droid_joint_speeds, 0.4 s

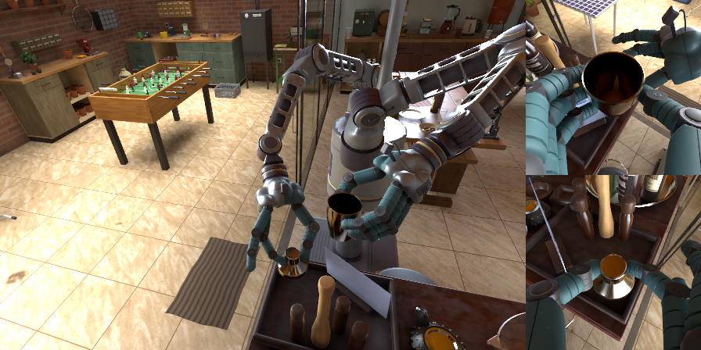R joints -59 81 17 60 39 30 3, 209 843 125, -38 73 -57, 88 47 1, 37, tips 0 -34 231, 37 124 232, 0 31 234, -37 124 232. L joints 11 -60 -66 127 -17 26 33, 73 785 260, 70 45 -56, 54 -84 0, 77, tips 0 53 231, 37 -49 235, 0 -52 235, -37 -41 233. Torso joints 233. Camera 97 1381 805, 26 -77 -58, -96 -28 -6

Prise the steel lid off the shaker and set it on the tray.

[0.06, 0.16, 0.08, -0.01, 0.00, -0.10, -0.14, 0.89, 0.000, 0.000, 0.000, 0.000, 0.000, 0.000, 0.000, 0.000, 0.000, 0.000, 0.000, 0.000, 0.00, 0.00, 0.00, 0.00, 0.00, 0.00, 0.00, 0.69, 0.000, 0.000, 0.000, 0.000, 0.000, 0.000, 0.000, 0.000, 0.000, 0.000, 0.000, 0.000, 0.000]
